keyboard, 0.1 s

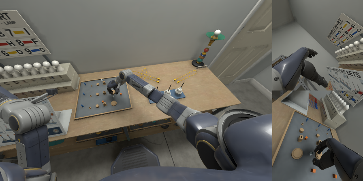R -176 634 443, 0 100 -1, -97 0 23, 22, tips 15 29 124, 24 65 126, 6 66 126, -10 40 66, -21 40 59. L -520 320 194, -76 62 19, 54 77 -36, 96, tips 15 12 123, 21 -106 124, 4 -106 125, -13 -107 122, -28 -104 102. Base. Head -11 54. Camera 712, 0 81 59, 100 0 0

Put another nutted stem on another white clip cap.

R> a5 f7 s1 q1 x1
